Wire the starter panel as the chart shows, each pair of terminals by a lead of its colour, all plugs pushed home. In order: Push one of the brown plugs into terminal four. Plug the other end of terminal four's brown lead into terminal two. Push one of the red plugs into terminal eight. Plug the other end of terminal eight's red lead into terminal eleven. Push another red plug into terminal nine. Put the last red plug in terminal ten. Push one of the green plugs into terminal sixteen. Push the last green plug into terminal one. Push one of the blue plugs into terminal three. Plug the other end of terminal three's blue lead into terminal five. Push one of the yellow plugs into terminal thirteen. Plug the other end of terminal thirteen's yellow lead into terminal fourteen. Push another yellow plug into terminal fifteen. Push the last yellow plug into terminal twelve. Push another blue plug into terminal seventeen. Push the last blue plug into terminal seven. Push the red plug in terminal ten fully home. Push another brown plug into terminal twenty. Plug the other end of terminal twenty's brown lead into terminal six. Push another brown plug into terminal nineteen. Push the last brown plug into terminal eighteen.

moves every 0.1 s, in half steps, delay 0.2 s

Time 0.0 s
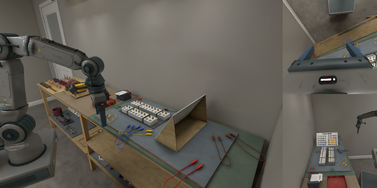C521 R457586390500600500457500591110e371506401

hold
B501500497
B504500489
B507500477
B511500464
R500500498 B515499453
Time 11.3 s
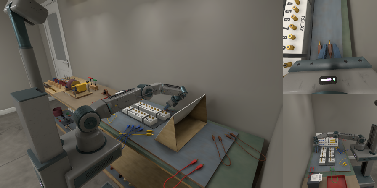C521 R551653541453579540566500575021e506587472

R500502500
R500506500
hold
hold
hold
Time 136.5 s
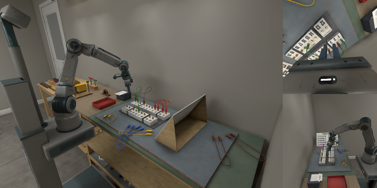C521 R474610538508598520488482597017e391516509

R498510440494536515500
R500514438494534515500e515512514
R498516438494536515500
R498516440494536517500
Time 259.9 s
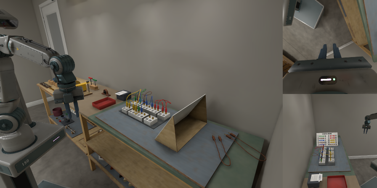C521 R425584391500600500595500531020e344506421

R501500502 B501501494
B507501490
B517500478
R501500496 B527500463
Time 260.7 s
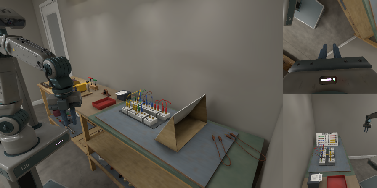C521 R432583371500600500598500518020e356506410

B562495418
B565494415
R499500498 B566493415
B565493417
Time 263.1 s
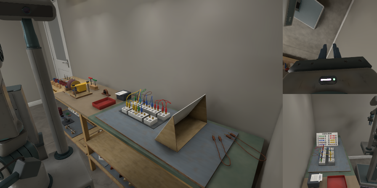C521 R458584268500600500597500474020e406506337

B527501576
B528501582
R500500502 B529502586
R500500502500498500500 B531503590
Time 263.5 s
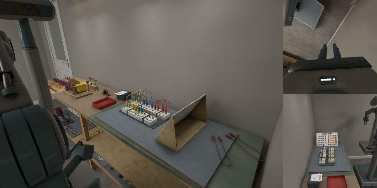C521 R481584276500600500600500492020e417506334

R502500500 B533503592
B534503593
B534504594
B534504596
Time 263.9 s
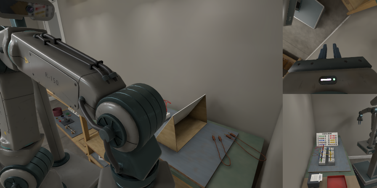C521 R507584292500600500599500517020e431506334

B535504596
B536505594
R500500500 B537505595
B536505593
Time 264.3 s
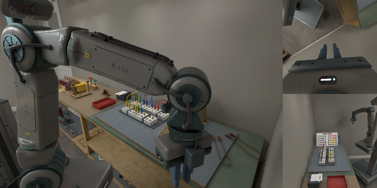C521 R530584317500600500591500542020e446506337

B536505590
B536505588
B535505585
B534504583
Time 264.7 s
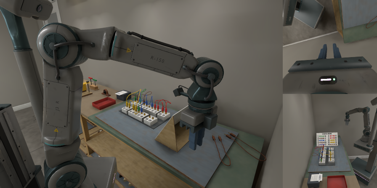C521 R547584349500600500576500565020e461506345

B533504580
B533504577
B532504575
B530504571
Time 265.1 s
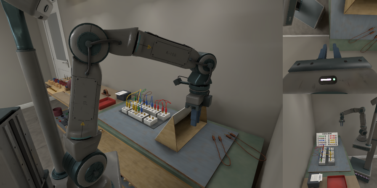C521 R554584380500600500558500582020e472506356

B528504568
B527503564
B525503559
R500500498 B524503554
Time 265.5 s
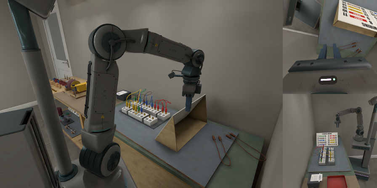C521 R555584409500600500539500592020e479506367

B522503551
B520503545
B517502539
B515502534
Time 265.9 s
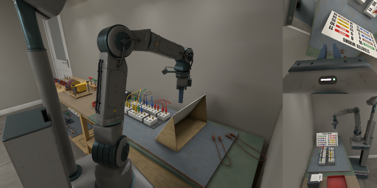C521 R551584430500600500523500597020e483506376

B513502530
R502500500500502500500 B511502526
B509502520
R500500498 B507502516
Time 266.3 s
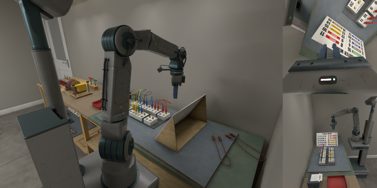C521 R547584443500600500513500599020e485506382

B504502511
R500498498
hold
hold
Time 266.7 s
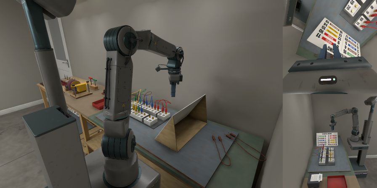C521 R546584446500600500511500599020e486506384

hold
R518496492500512502500 B500500500
R537494484501526504500
R548492481501534506500
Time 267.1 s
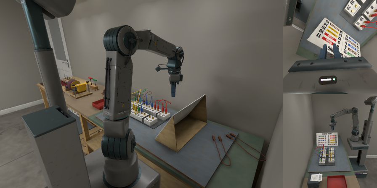C521 R547583445499600500514500599020e486506385

R550492479501536506500
R552492480503536505500
R552492480503536505500
R552492482502536507500
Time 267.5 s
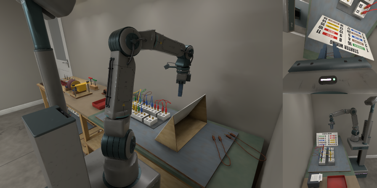C521 R558582441495600502539501592020e490508390

R551494485502538507500
R552496488503538505500
R550498489503536505500
R548502497505536505500
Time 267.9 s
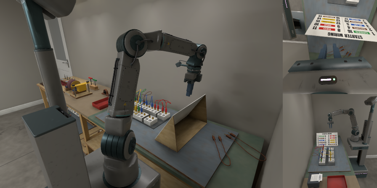C521 R569580438491599505562501578020e496510395

R546508505505536505500
R540524514507536506500
R537540519511536507500
R534556514517534508500
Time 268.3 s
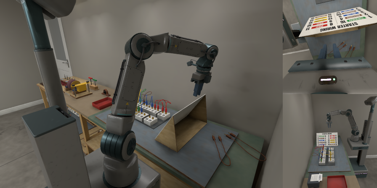C521 R578582439489599512581502559020e503514401

R532566506519530509500
R532572497522528509500
R532576495525528508500
R531578491525526508500
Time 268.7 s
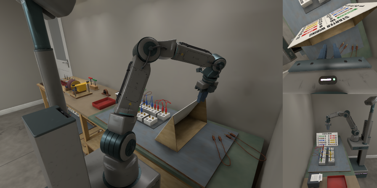C521 R585596440487595527592502539020e510518404

R531580489525526506500e542522504
R531580489528526505500e545524502
R532580487528526505500
R534578486526526502500
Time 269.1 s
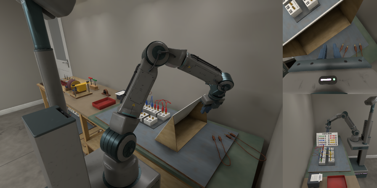C521 R592613439489587547598501521020e520523405

R536578486527526500500
R534578488527526500500
R534578488527526500500
R532572487525524498500
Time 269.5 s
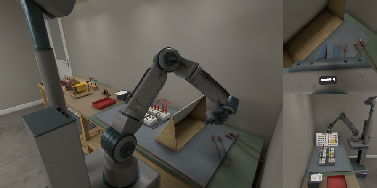C521 R600630436498576565600501502020e532530403

R529564489521522497500
R523548491517518496500
R516534494513512497500
R510520494507508498500e516520502
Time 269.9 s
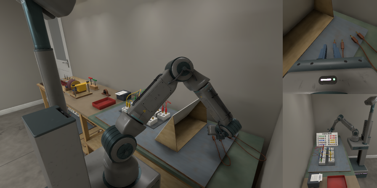C521 R606644433511565576599500486020e543539400

R507514498504504499500
R504508499
R502504499502502500500
R502502499
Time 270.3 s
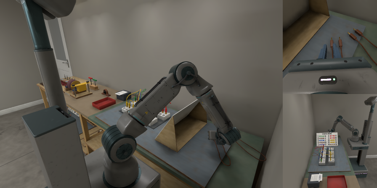C521 R608647433514561578598500482020e546542400

R500502500
R500502500
hold
R500500500
